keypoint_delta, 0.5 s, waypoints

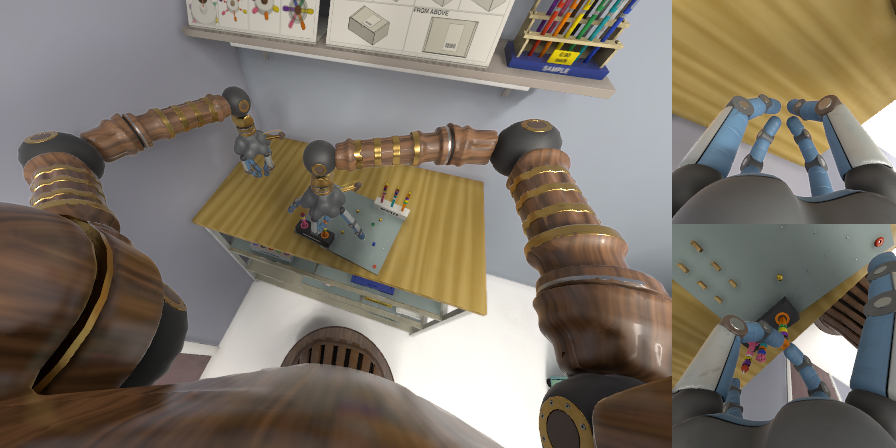R -37 643 412, 0 100 0, -40 0 -92, 7, tips 0 -13 163, 132 0 169, 0 14 163, -132 0 168. L -302 657 679, 0 100 0, 87 0 -49, 19, tips 0 20 179, 20 0 179, 0 -19 179, -19 0 179. Base. Camera 1619, 0 84 54, 100 0 0

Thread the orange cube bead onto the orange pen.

R500504499502499507496499495t500496500i500500499m500504500r500500500 L500500500496500502504500498i500500500m500500500r500500500 B500500500
